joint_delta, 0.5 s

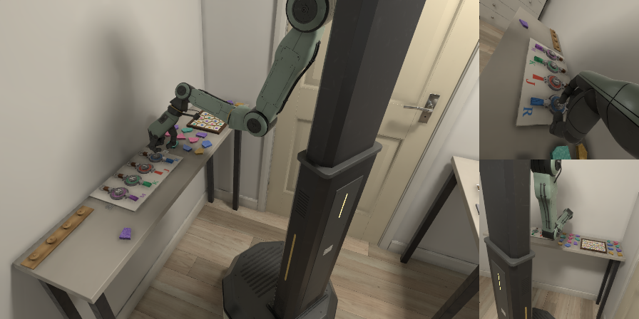R joints -23 12 87 36 -82 -72, 498 317 41, 7 5 -100, -7 100 4, 10, tips 22 36 128, 24 77 131, 8 53 89, -13 49 79. Torso joints 772. Base. Camera -522 680 787, 64 -48 -60, -58 -81 3

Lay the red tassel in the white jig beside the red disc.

R627522468493511480501t500500500i500500500m499500500r499500499
